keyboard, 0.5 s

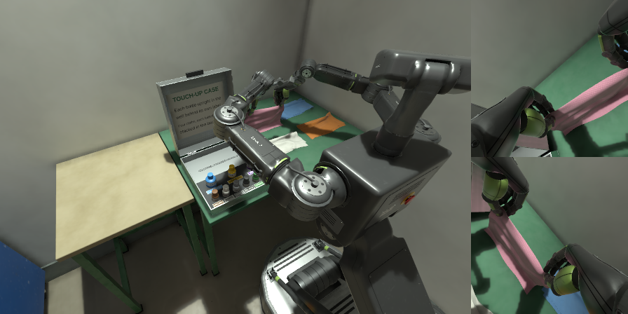R 223 577 1017, 1 100 -4, -76 4 65, 0, tips 15 44 121, 21 57 124, 4 61 124, -13 57 122, -28 59 109. L 62 574 926, -4 100 -7, 51 -4 -86, 0, tips 16 -45 122, 21 -59 124, 5 -58 124, -12 -56 122, -28 -58 109. Base. Camera 1497, 0 68 73, 100 1 0

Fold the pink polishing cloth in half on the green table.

R> a16 f18 w27 i3 j3 x1 L> a16 f19 w28 i3 j2
